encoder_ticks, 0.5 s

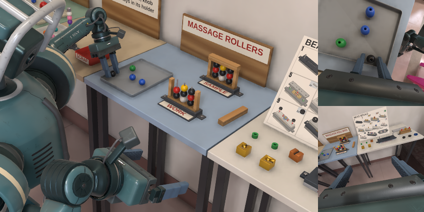R joints 50 58 -6 141 -91 76 23, 374 -157 274, 62 66 -42, 73 -68 0, 110. L joints -46 52 80 85 -95 108 -73, 172 650 20, 30 -24 -92, -58 -81 3, 33. Torso joints 277. Base. Camera 385 -776 820, -2 84 -55, 100 5 4
2617,2712,1984,3649,1010,2912,2305,110,1520,2642,2957,3019,962,3279,1219,33,277,0,0,2048

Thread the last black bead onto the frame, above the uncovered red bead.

2616,2712,1985,3649,1010,2912,2305,110,1517,2648,2969,3020,965,3290,1225,0,277,0,0,2048
